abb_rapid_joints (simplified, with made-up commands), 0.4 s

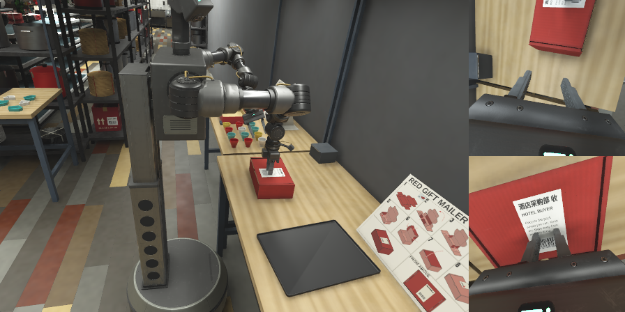R joints 89 -6 -122 90 -58 -1 8, 450 5 91, 1 0 -100, -3 -100 0, 28. L joints 96 52 -123 132 -39 -29 59, 441 234 181, 34 -32 -88, -93 4 -37, 60. Torso joints 837. Base. Camera 76 -1100 787, 15 86 -48, 99 -14 6
T_ROB_R: MoveAbsJ [89.1,-6.2,-122.1,90.2,-58.2,-1.3,8.0], v10, fine, tool0;
T_ROB_R: g_MoveTo 27.9;
T_ROB_L: MoveAbsJ [95.8,52.3,-122.7,132.2,-39.3,-28.6,59.2], v10, fine, tool0;
T_ROB_L: g_MoveTo 59.5;
Set_torso [836.5];
Set_base [0.0,0.0,0.0];

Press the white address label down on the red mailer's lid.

T_ROB_R: MoveAbsJ [89.7,-6.0,-121.5,92.0,-58.7,-1.7,9.4], v20, fine, tool0;
T_ROB_L: MoveAbsJ [101.3,54.3,-122.0,126.9,-47.1,-15.2,61.5], v150, fine, tool0;
Set_torso [838.3];
Set_base [0.1,0.0,0.0];
